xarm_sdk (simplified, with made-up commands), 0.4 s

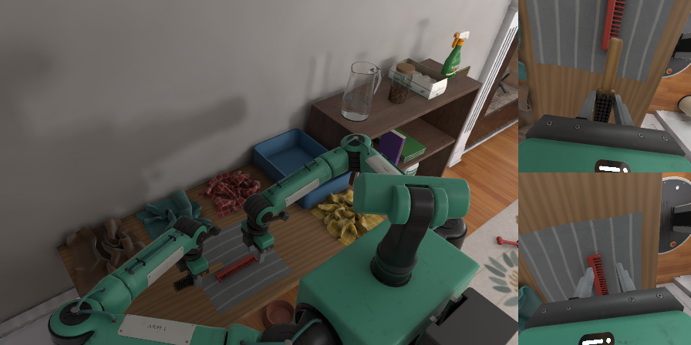R 486 -18 61, 0 1 -100, -100 5 0, 42. L 513 197 85, 0 0 -100, -100 5 0, 33. Base. Camera -157 535 1158, 57 -49 -66, -62 -78 4
right.set_servo_cartesian([486.1, -17.9, 61.2, -179.8, 0.4, -92.6])
right.set_gripper_position(325)
left.set_servo_cartesian([512.7, 196.6, 84.6, 180.0, -0.1, -92.9])
left.set_gripper_position(255)
base.move(0.0, 0.0, 0.0)

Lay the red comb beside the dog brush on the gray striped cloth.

right.set_servo_cartesian([459.5, -59.3, 73.3, -179.8, 0.3, -92.6])
right.set_gripper_position(286)
left.set_servo_cartesian([512.1, 148.8, 79.3, 180.0, -0.2, -92.9])
left.set_gripper_position(213)
